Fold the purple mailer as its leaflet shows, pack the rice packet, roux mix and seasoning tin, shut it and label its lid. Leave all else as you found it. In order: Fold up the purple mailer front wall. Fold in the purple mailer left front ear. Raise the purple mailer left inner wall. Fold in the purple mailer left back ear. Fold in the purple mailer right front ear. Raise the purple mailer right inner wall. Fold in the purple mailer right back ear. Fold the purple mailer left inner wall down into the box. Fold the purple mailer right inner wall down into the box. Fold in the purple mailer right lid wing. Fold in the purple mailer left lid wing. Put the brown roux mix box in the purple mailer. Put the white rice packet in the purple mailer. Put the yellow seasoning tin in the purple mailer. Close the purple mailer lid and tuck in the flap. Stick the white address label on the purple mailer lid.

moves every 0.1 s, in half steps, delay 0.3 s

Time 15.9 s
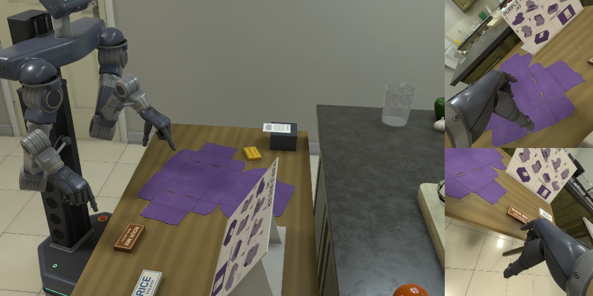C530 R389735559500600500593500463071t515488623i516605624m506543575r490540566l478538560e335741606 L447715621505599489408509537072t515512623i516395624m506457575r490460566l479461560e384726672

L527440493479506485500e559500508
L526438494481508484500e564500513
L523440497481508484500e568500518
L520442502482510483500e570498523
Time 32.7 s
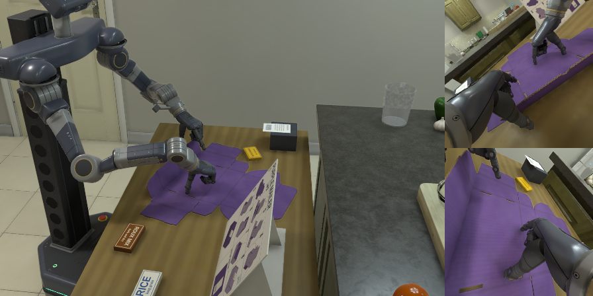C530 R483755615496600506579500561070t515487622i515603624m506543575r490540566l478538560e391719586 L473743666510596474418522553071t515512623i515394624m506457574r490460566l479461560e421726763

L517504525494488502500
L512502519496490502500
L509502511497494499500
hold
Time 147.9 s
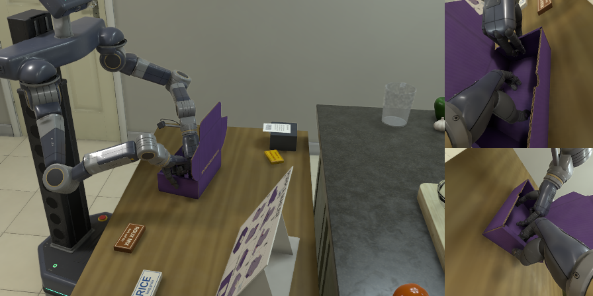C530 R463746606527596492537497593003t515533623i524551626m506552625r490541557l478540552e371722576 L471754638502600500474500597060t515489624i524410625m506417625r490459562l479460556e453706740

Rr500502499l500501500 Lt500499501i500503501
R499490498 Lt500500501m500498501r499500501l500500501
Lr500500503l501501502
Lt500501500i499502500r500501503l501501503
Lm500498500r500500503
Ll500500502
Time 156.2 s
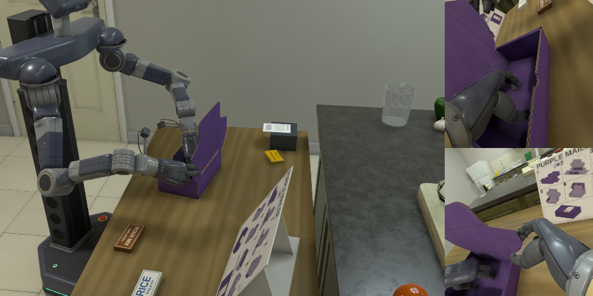C530 R472719588535553577591500458037t515521624i524573625m506573625r490540567l479539559e364729581 L471754638502600501474500597058t515489624i523413625m506418625r490459565l478461559e453706740

R473514561500504500500i500499500
R490512571501512502500i500497500e479526550
R513508575501520502500
R530502572501524502500i500496500
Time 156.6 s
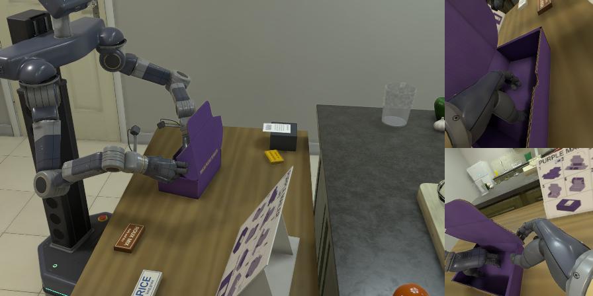C530 R463721595537553576590499457038t515521624i524575625m506573625r490540567l479539559e358735589 L471754638502600501474500597058t515489624i523413625m506418625r490459565l478461559e453706740

R546500563500528500500
R557498548500528500500
R558500530500522500500
R556502516500516500500i501501500
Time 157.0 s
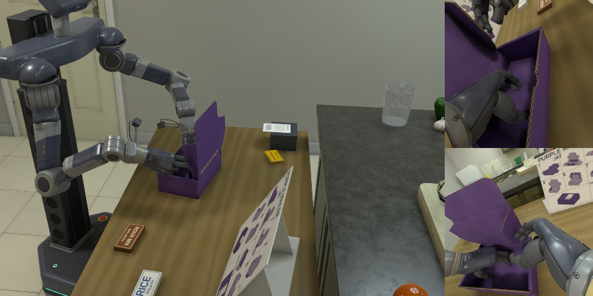C530 R465722609547553570583500444037t515521624i523572626m506573625r490540567l479539559e355740599 L471754638502600501474500597058t515489624i523413625m506418625r490459565l478461559e453706740

R550504506500510500500
R540504499i500502500
R524504496
R506502500m500503501
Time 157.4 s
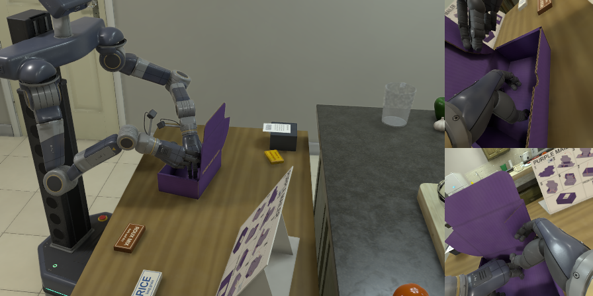C530 R477722616558553561572500431035t515521624i524571625m506572625r490540567l479539559e362739600 L471754638502600501474500597058t515489624i523413625m506417625r490459565l478461559e453706740

R480500499498492501500m500504501
R457500496497482503500m500505501e471504492
R441500488497476503500e461504490
R433500478495472504500m500504501
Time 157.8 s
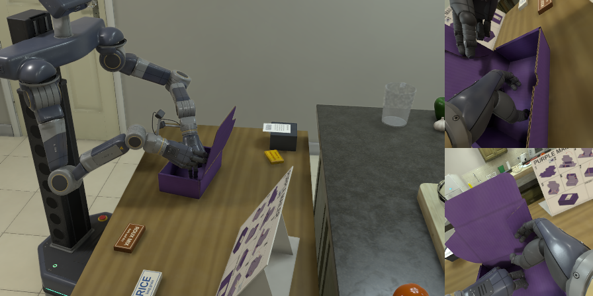C530 R482722616560553560571500429035t515521624i524572625m506570625r490540567l479539559e366738598 L472754638502600501474500596058t515489624i523413625m506417625r490459565l478461559e453706740

R438500460495470504500m500499500
R449498445495470504500
R456498445491470504500
R459500454487472505500
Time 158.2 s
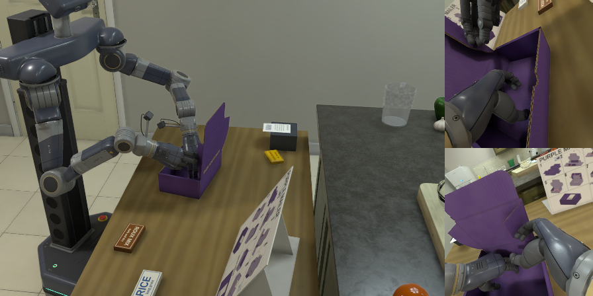C530 R470722614549556567581500441037t515521624i524572625m506575626r490540567l479539559e359739597 L472754638502600501474500596058t515488624i523413625m506417625r490459565l478461559e453706740

R459502469481476508500
R456502481478478509500
R461502488480480508500
R469502493483484507500
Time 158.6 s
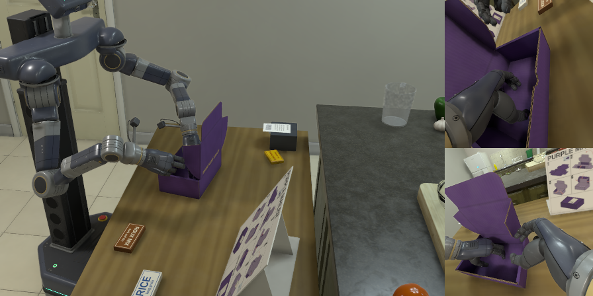C530 R459722603532562572592500460037t515521624i524572625m506573625r490540567l479539559e356736590 L472754638502600501474500596058t515489624i523413625m506417625r490459565l478461559e453706740

R483502496
hold
hold
hold
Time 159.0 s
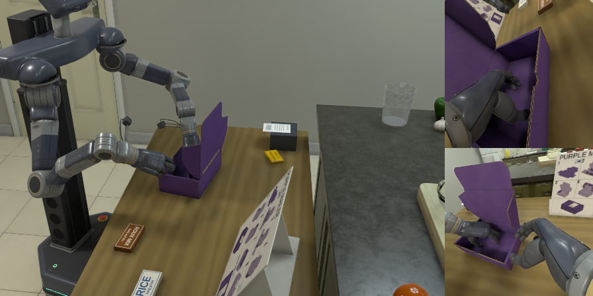C530 R450723599518574565596500474037t515521624i524572625m506573625r490540567l479539559e354733584 L472754638502600501474500596058t515489624i523413625m506417625r490459565l478461559e453706740

L497510508
R502500504498500501500 L497484508
R498500516490500502500e498494494 L497450510e511472506
R493500531482498503500e500492494 L499418513t500501500i501503500r500501501l500500501e517456510
R490502543472498505500e510492492 L502410521499498503500e516456513
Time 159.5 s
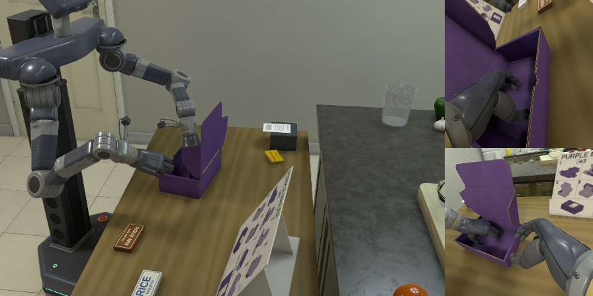C530 R449723599517574565597500474037t515521624i524572625m506573625r490540567l479539559e354733584 L472754638502600501474499596059t515489624i523412625m506416625r490459565l478461559e453706740

R492506553466496507500e521490487 L509414527498494505500t500496500i500504500m500504500
R503508559466492507500e535482479 L519434540496488512500t500489500i500512500m500511500
R512510560468486507500e547474477 L523456551493480520500t500496500i500502500m500501500
R520510559470478506500 L525474557492476523500t500492499i500504500m500503500r500499498l501500498
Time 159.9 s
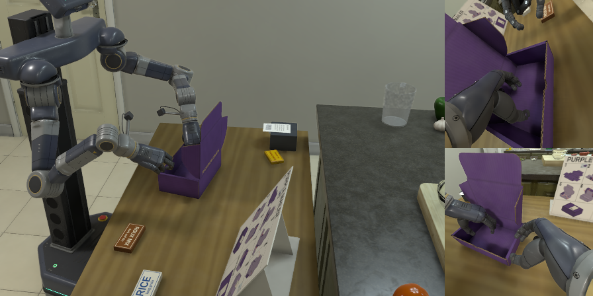C530 R449724604514583555597500475037t515521624i524572625m506573625r490540567l479539559e355731583 L472739641501600501473499596059t515490624i524415625m506417625r490460565l478461559e456699743

R525510557474474504500 L525484555490474523500t500497500i500505500m500504500r500500501l501500500
R528510551477472501500 L525490555488474522500i500505500m500505500r500500501
R529512544480470499500 L523490556488474522500t500499500i500505500m500504500
R529512534482468499500 L520490554486474523500t500496500i500501500r499500500
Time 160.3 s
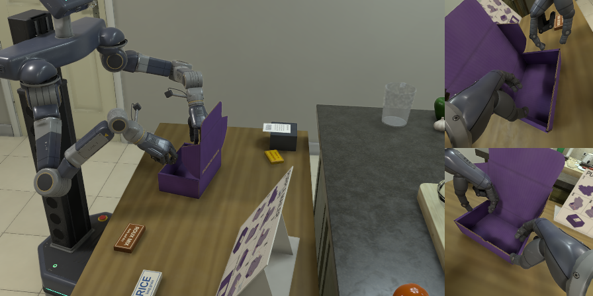C530 R451727616505594534599500486037t515521624i524572625m506573625r490540567l479539559e364726578 L476728651489599496461499592047t515483624i524421625m506421625r490460565l478461559e454696751

R526514522482466499500t500496500i500505500m500504500 L520490554485474521500t500499500i500501500e466518538
R522514512484466498500t500491500i500509500m500509500 L520490554484474519500t500496500i500502500m500502500r500500499
R521516504486466497500 L519490553483474518500t500501500i500501500m500500501r500499500
R521516498488466496500i500505500e514480492 L517490551482474518500
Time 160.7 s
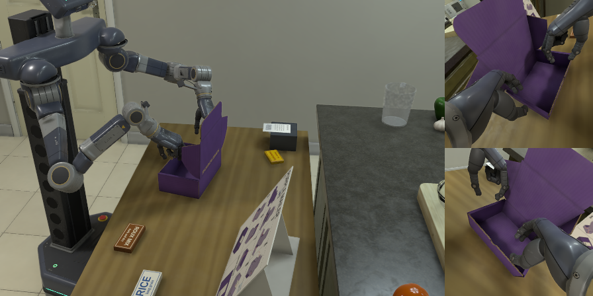C530 R457729625498598518600500509037t515521624i524572625m506573625r490540567l479539559e376720576 L481726663473595482443500582037t515479624i524427625m506427625r490460566l479461559e447702760

R521520493490464496500 L517490551482474518500i500499500m500499500
R521528493490464496500 L517492551481474517500
R519538494490468496500 L514492550480476515500
R515556500494476496500 L511492543483480511500e465518514
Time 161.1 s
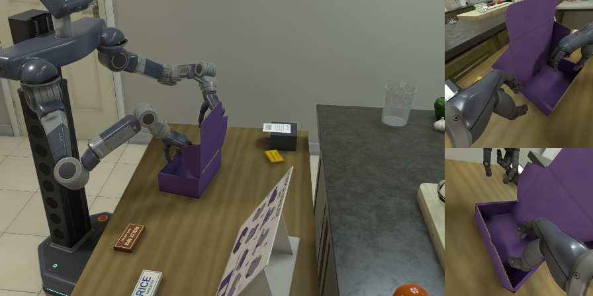C530 R463733626497600506594501535053t515513624i524581625m506582626r490540567l479539559e381715575 L486723674466587464428500569035t515478624i524428625m506427626r490460566l479461559e438707767

R509572507497484497500 L508494531487484510500
R505570507497492497500 L504496516493490505500
R502558504
R499546503 L497498499
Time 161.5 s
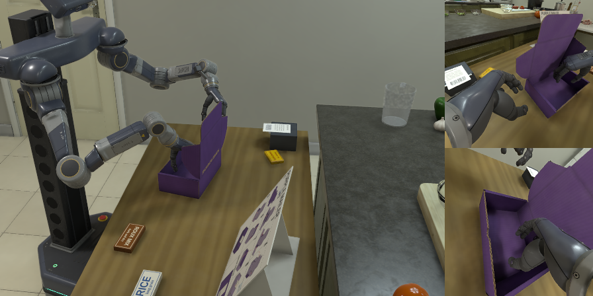C530 R467742625499600499583502556055t515512624i524581625m506582626r490540567l479539559e382715575 L489721684465576445416500555036t515479624i524427625m506427625r490459566l479461559e428713771

R498536501e493510503
R495532498
Ri500503500
Ri500503501
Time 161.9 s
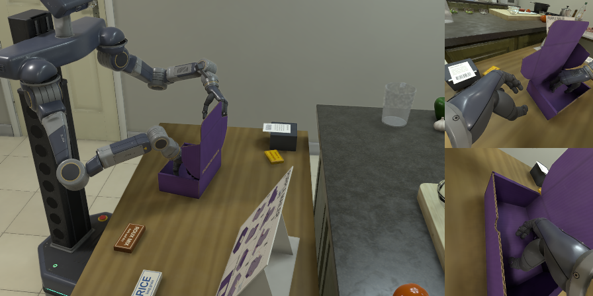C530 R469754626501600498581501559053t515512624i524580625m506581625r490540567l479539559e380720579 L490721686465573442414500551036t515479624i524427625m506427625r490459566l479461559e427713772

Rm500502501
Rt501500501i500504501
Ri501505501m501503501
L501500497
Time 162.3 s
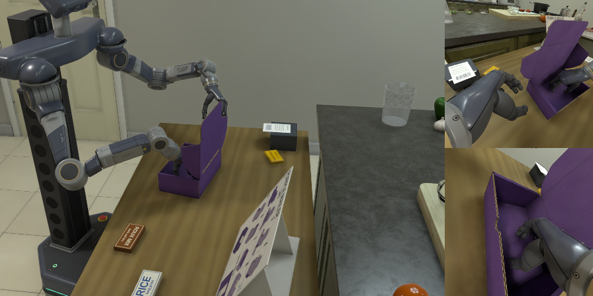C530 R469754626501600498581500559053t515511624i523580625m506580625r490540567l479539559e380720578 L490721686465573442414500551036t515479624i524427625m506427625r490459566l479461559e427714772

Rt501500501i501506501m501503500
Ri500506501 L501498497
Rt500500501m500504501 L501498497
Ri500507501m499501501
Rm499499500
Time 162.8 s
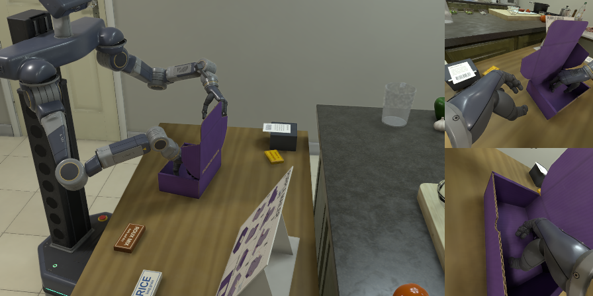C530 R469754626501600498581500559053t515512624i524580625m507581625r490540567l479539559e380720578 L490721686465574442414500551036t515479624i524427625m506427625r490459566l479461559e427714772

Ri500508500 L508500494496496502500
L522500485492490506500
Rm500499500 L537500474486482508500
Ri501509500 L548498465482476509500
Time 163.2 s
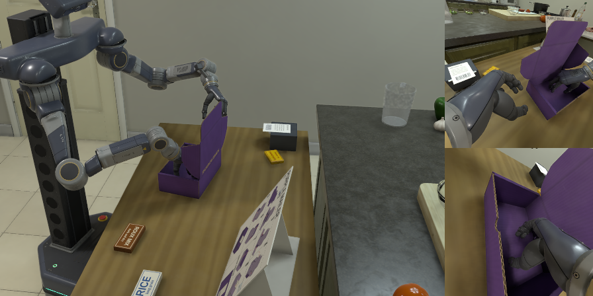C530 R469754626501600498581500559054t515512625i523580626m506583626r490540567l479539559e380720578 L490720685466573441414500551036t515479624i524427625m506427625r490459566l479461559e427713772

Rt501499500 L551496460480474508500e512512476
L550496458477472507500e508514477
Ri501510500 L535498458481476506500
Rm500499500 L511500454488486503500
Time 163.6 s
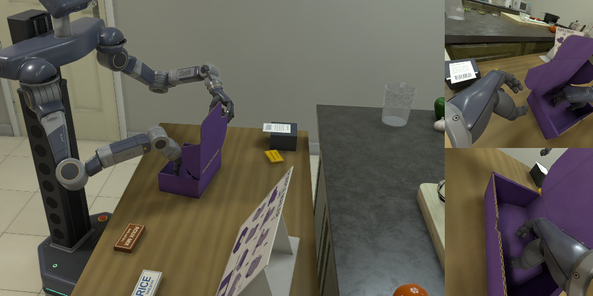C530 R469754626501600498581501559054t515512625i523580625m506582625r490540567l479539559e381719578 L498719679471564429408500538036t515479624i524427625m506427625r490459566l479461559e429716768

L491500456494492502500
Rt500499500i501510501 L476500467498496501500
L463504483
Rt500499500i500509501 L452506500
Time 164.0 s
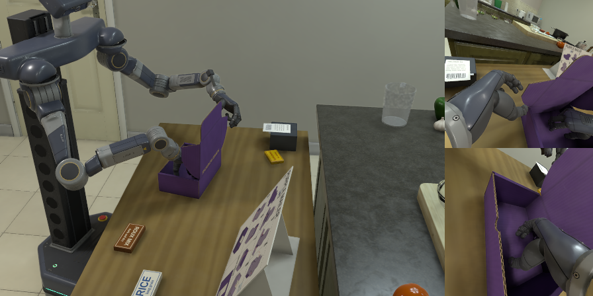C530 R469754626501600498581500559054t515512624i524581625m506582625r490540567l479539559e380720578 L504719669479554418403500525036t515479624i524427625m506427625r490459566l479461559e431719763

L446508505e457520511
L441512498m500501500e455522507
Rt500498500 L440514481501498502500e459526495
L445514460501492502500m500502500e466530481
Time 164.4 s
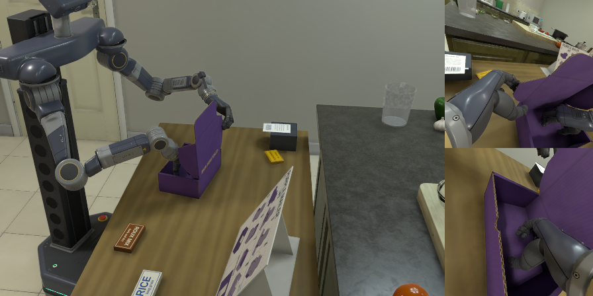C530 R469754626502600499581500559054t515512624i524582626m506581625r490540567l479539559e380720578 L495719667481553418403501523037t515479624i524427625m506426625r490459566l479461559e426722762

L454510441500486500500i500503500e479532465
L468506427500478500500
L487502421501472502500i500504500
L508498423501470502500
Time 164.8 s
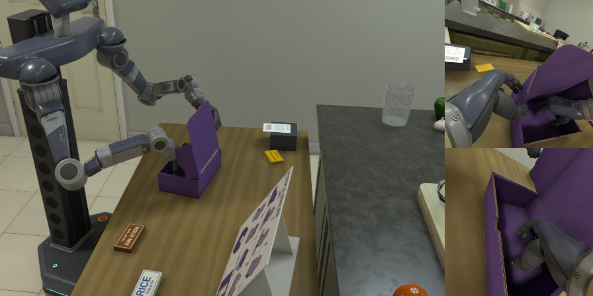C530 R469754626502600499581499559055t515512624i523581626m506581625r490540567l479539559e380720578 L484721662485553416402500517037t515479624i524425625m506427625r490459566l479461559e417728762

Ri501509500 L523500434500474500500
Rt501498501 L533504448500480500500
L538506461500486500500i500498500
L538506471m500499500e538484482
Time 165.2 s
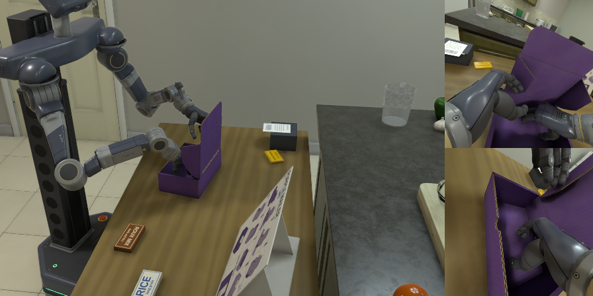C530 R469754626502600499581499559054t515512624i524582626m506581625r490540567l479539559e380720578 L483721647502553415400500497035t515479624i523430625m506428625r490459566l479461559e418735748

L528504480i500498500
Rt500496501
Rt499495501i502506500 L495502504502504499500m501497501
Rt499494501 L476502521503512501500
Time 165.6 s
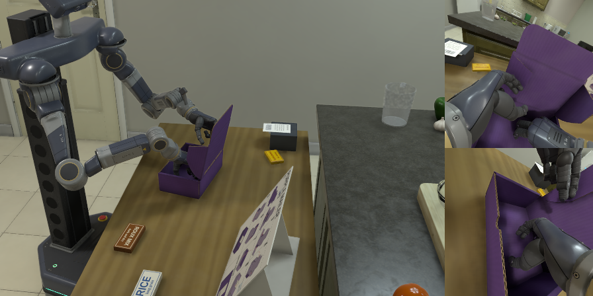C530 R469754626502600498581500558053t516514624i523584626m506581625r490540567l479539559e380720578 L491722639510553416401500489035t515479624i523428625m506429625r490459566l479461559e426734740

Ri502505499 L464500539504520500500
Rt499493500i502504499 L459498553506528500500m500497500e473494561
Rt499492500i502503500 L468498565506530500500m500499500e480480573
Rt499492500i501501500m500501500 L487498573506530500500m500501500
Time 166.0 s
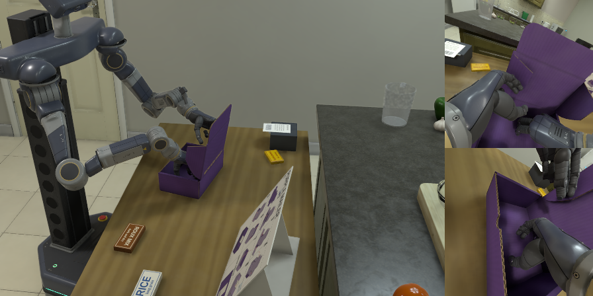C530 R469754626501600498581500558053t516515625i523584625m506581625r490540567l479539559e380719578 L488722642505554416400500494036t515479624i524428625m507428625r490459566l479461559e425733742

Ri501500501m500502501 L497498572508530499500
Ri501500501 L499498565513528499500
Rt499492500i501499501 L490500556518526497500
Ri501499501 L480502547521524494500
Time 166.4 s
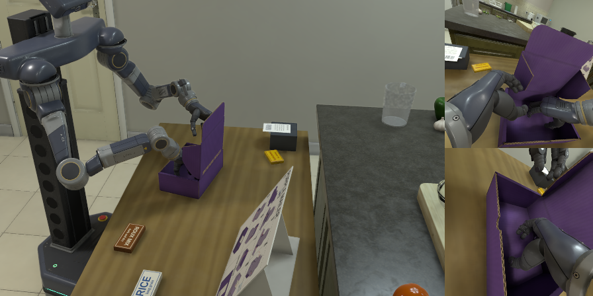C530 R469754626501600497581501558055t515513624i524586625m506581625r490540567l479539559e381719578 L482722656488558419401501515037t515479624i524428625m507426626r490459566l479461559e421730756

Ri501498501m500503501 L475504538521522493500
L475504530519518494500
Ri501498501 L483502518514510497500
Ri501497500 L492500507506504498500
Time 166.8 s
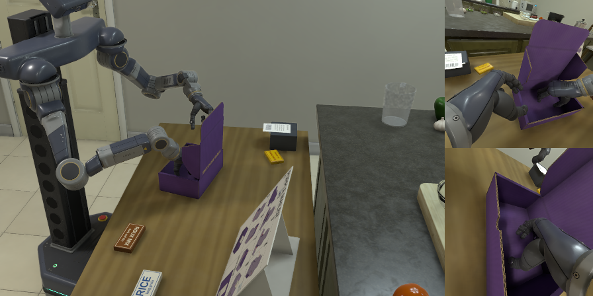C530 R469754626502600498581500558055t515512624i524585625m506581625r490540567l479539559e381719578 L479722669476569431406501534036t515479624i524427625m507427626r490459566l479461559e421722767

Rt499493501 L498500501
Ri501497500
Ri501496500
Rt500497500i500498500m500501500
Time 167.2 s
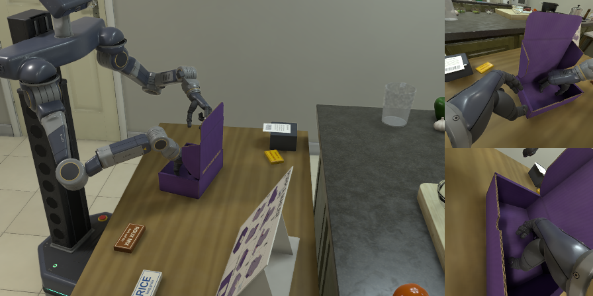C530 R469754626502600498581499558056t515512624i524584626m506582626r490540567l479539559e380720578 L476723673474575439408500540036t515479624i524427625m507427626r490459566l479461559e421719771

R492528497t500506499i499497500m500497499r500500498l500501499 L504502498t500504500i500496500m500496500
R490508497t501513499i499495500m500495499r500500497l501500497 L519506505506494498500t500513500i500487500m500488500e513486505
R488478496t501516499i499494500m500493499l501501497 L540508514513488495500t500520500i500481500m499481500e522478506
R487438499501504502500i500493500m500496500r500500497 L561514522519484492500e531472502
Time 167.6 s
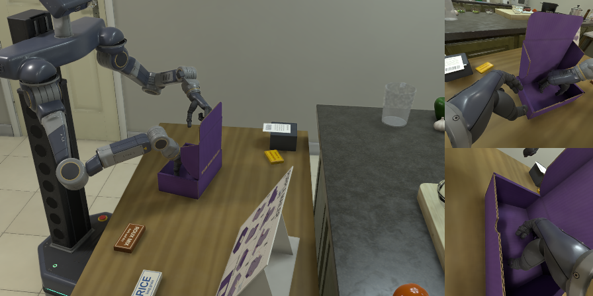C530 R469754627501600498581500558057t515510625i524582625m506581625r490540566l479539559e381719578 L476723673474574439408500540036t515479624i524427625m507427626r490459566l479461559e421719770

R481406501502510499500t499491500i500505500m500506501r500500502l500500502 L573516531523480493500
R473412498502514499500t499479500i501515500m500516501r500500502l500500502 L578518533527478491500t500503500
R468430491502518499500t499479500m500516500 L580520532527476491500
R462456477503518501500t500487500i500509500m500510500r500500501l500500502 L580522528527476493500
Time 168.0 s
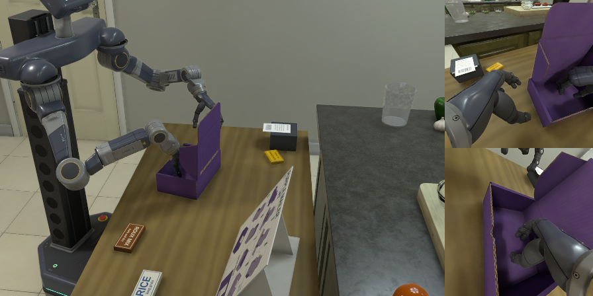C530 R467745626500600498582501557036t516524624i523576625m506575624r490540563l479540556e381718577 L487726676482582445405500531073t515497624i524409625m506409626r490459566l479461559e426715771

R454476461503518501500 L578522522526476496500
R442492444500522500500e437516483 L573524509527476498500e555466466
R433500430500524500500e421522487 L566526499527474498500e559466454
R432504420500524500500e416524496 L560528484525474498500e559470439
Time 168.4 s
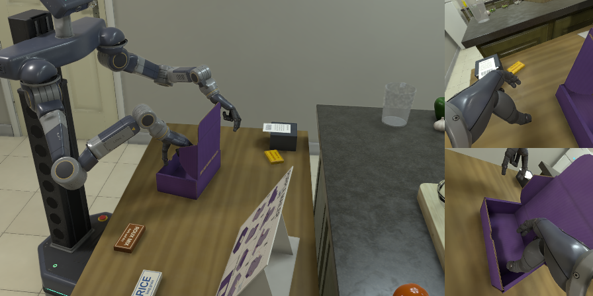C530 R460732623500600500589500546074t515502624i524591625m506592625r490540566l479539559e379715573 L506731684494592461401500514076t515499624i524408625m506408626r490459566l479461559e435708769

R439508415500524500500e419524503 L555530471523474499500e558474424
R450514410501524502500e426520509 L551532462524474501500e556474410
R461518406501524502500e435516511 L547534457524474501500e550476400
R469520403498522501500e448512510 L539528463520478501500
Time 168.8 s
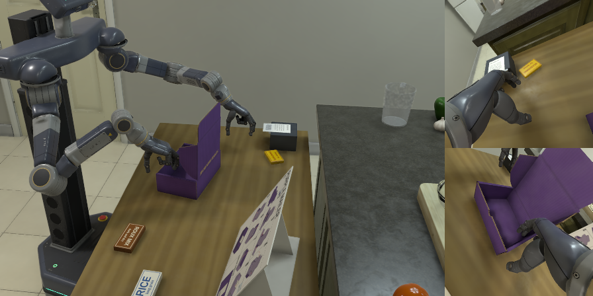C530 R446732607501600500596499528075t515501624i524592625m506592625r490540566l479539560e363720571 L521737683500598479400499495076t515499624i524408625m506408626r490459566l479461559e448701759

R475522402498522501500e456508509 L527520472514484503500
R479522403500522500500 L514510486507492501500
R479522402500522500500
R480522404498522501500
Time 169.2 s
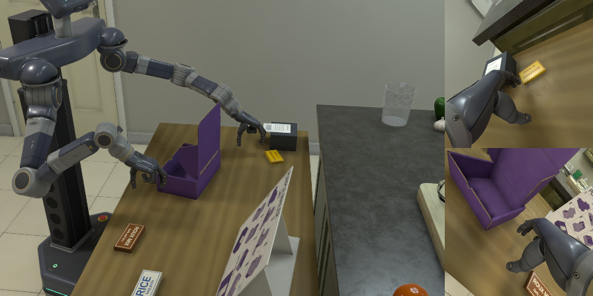C530 R438736586500600500599500511075t515501624i524592625m506592625r490540566l479539560e348724573 L531744675501600495403500477076t515499625i524408625m506408626r490459566l479461559e458696740

R482522404498522501500
R483524401500522500500e487492495
R482522404500522500500e488490492
R484518420497518499500e495494493
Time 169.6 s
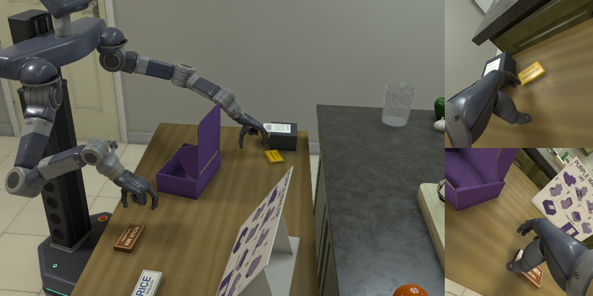C530 R434741564500600500600500494075t515501624i524592625m506592625r490540566l479539560e341725576 L532745674501600497403500475076t515499624i524408625m506408626r490459566l479461559e460695735

R486514441497514499500e498496494
R492506469
hold
hold
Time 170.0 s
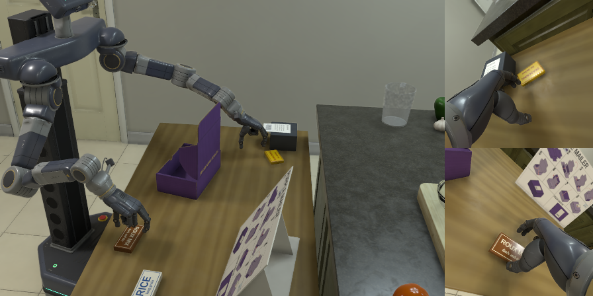C530 R431746545500600500598500479075t515501624i524592625m506592625r490540566l479539560e338724574 L532745674501600497403500475076t515499625i524408625m506408626r490459566l479461559e460695735

hold
hold
hold
hold
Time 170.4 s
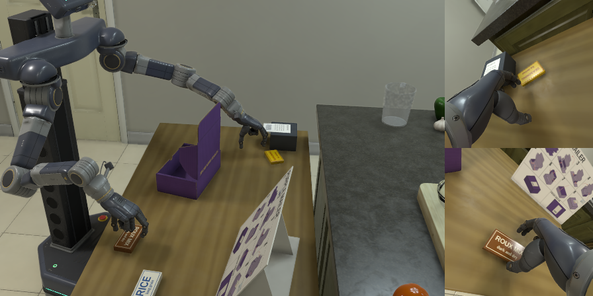C530 R431746542500600500597500478075t515501624i524592625m506592625r490540566l479539560e338723574 L532745674501600496403500475076t515499625i524408625m506408626r490459566l479461559e460695735

R497498503 L497500503
hold
L497498503
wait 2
R498514505
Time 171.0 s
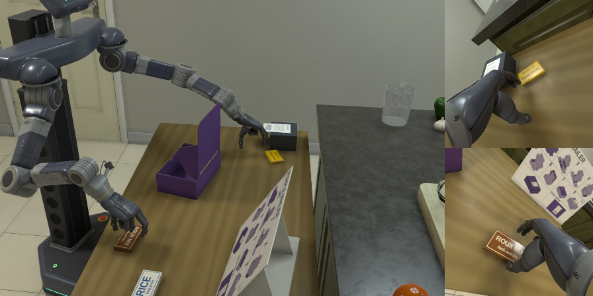C530 R430746542500600500597500478075t515501624i524592625m506592625r490540566l479539560e338723574 L532745674501600496403500475076t515499624i524408625m506408626r490459566l479461559e459695735

R496530506t500505500i500496500m500496500
R495536504t500506500i500495500m500495500
R497532503m500495500
R499520503t500505500i500495500m500495500
Rt500505500i500495500m500495500
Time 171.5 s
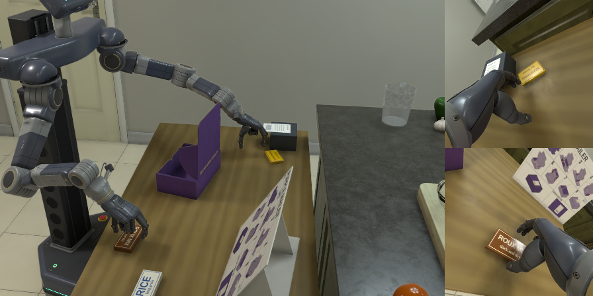C530 R430750543500600500597500478074t515502624i523591625m506592625r490540566l479539560e338725576 L532745674501600496403500475076t515499624i524408625m506408626r490459566l479461559e459695735

Rt500505500i500495500m500495500
Rt500505500i500495500m500495500
R498498501t500499500i500495500m500495500
Ri501500500m500495500
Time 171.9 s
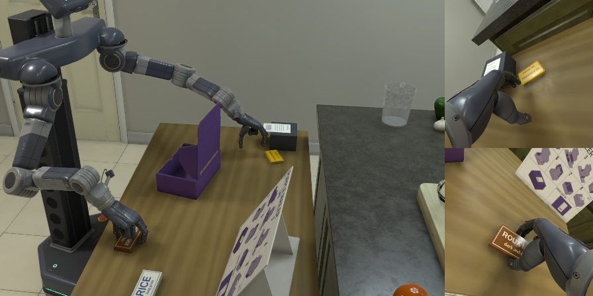C530 R430754543501600500597499478061t515509624i523584625m506585625r490540566l479539560e337727578 L532745674501600496403500475076t515499624i524408625m506408626r490459566l479461559e459695735

Rt500501500i500499500m500499500
Rt500509500i500498500m500499500r500500499l500500499
Rt501515499i499495499m500498499r500500497l501500497
Rt501515499i499494500m500495499
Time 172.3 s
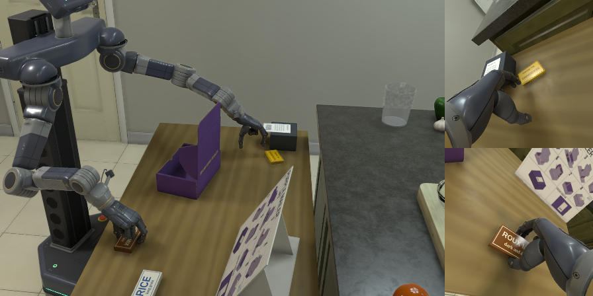C530 R430754543500600500597500478056t515509624i524580626m506580625r490540566l479539560e337727578 L532745674501600496403500475076t515499625i524408625m506408626r490459566l479461559e459695735

R498484501r500500497
R498458501i500492499m500492498r500500497l501500497
R500438506
R503428512500502500500t500513499m500493499r500500497e508470467
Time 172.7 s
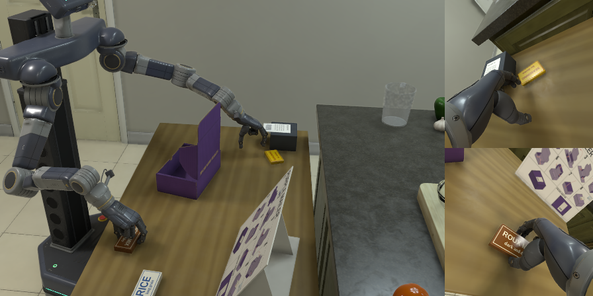C530 R430754543500600500597500478053t515513624i524581625m506581625r490540564l479539558e337727578 L532745674501600496403500475076t515499624i524408625m506408626r490459566l479461559e459695735

R506432526r500500497l500500498
R512446549500502500500
R519462572500504500500t501514498r500501497l500500498
R525476592500504500500
